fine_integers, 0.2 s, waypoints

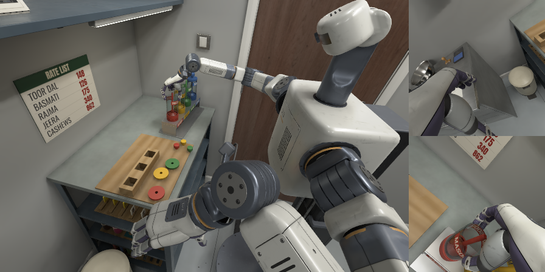R 574 -479 1075, 0 1 -100, 100 -6 0, 60, tips 15 8 124, 24 83 125, 6 83 125, -9 40 59, -21 40 53. L 400 310 1185, 0 0 -100, -100 0 0, 96, tips 15 12 123, 21 -106 124, 4 -106 125, -13 -107 122, -28 -104 102. Base. Camera 350 499 1589, 2 -79 -61, -99 -9 7
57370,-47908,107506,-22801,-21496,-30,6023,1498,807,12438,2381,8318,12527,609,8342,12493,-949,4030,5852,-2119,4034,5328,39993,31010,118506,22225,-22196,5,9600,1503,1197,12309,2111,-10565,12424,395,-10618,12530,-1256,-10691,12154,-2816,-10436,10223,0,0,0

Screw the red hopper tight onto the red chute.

57366,-47916,107406,-27148,-15712,72,4563,1590,2534,12265,2282,7353,12458,607,7382,12330,-952,4137,5731,-2089,4050,5190,39993,31011,118496,22225,-22202,10,9600,1502,1195,12310,2112,-10563,12425,395,-10616,12531,-1257,-10692,12153,-2817,-10435,10223,-9,-8,-3
